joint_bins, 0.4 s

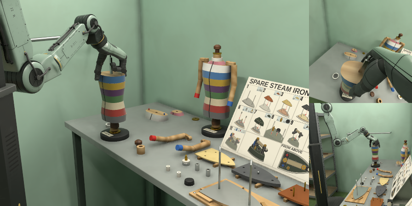R joints 17 6 113 -7 -80 36, 602 -153 271, 21 19 -96, 66 -75 0, 70, tips 20 -4 149, 20 116 150, 8 52 89, -13 48 79. Torso joints 792. Base. Camera -930 -664 598, 94 20 -27, 20 -98 -2

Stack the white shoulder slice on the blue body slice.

140 128 151 141 108 108 154 128 128 128 128 128 128 128 128 128 128 128 129 128 128 128 128
